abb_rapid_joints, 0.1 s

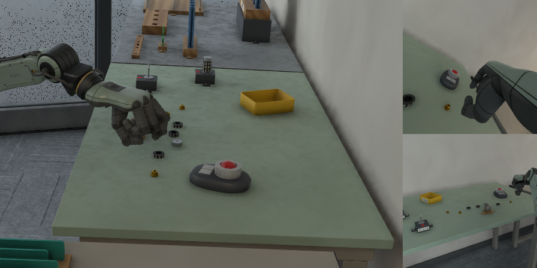R joints 58 18 92 14 -47 -15, 508 -556 836, 32 -32 -89, 61 -64 46, 12, tips 22 34 129, 23 78 130, 8 52 89, -13 48 79. Torso joints 564. Camera 83 -1817 1416, 37 85 -38, 93 -37 6
MoveAbsJ [57.5,17.6,92.5,14.3,-47.2,-14.5], vmax, fine, tool0;
g_MoveTo 12.2;
Set_thumb [22.0,34.1,128.5];
Set_index [23.3,78.3,130.3];
Set_middle [8.2,52.5,89.2];
Set_ring [-13.2,48.5,79.2];
Set_torso [563.7];

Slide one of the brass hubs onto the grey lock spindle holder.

MoveAbsJ [56.3,17.3,88.9,9.7,-39.4,-10.2], vmax, fine, tool0;
Set_thumb [22.0,34.0,128.5];
Set_index [23.2,78.2,129.7];
Set_ring [-12.9,48.4,79.7];
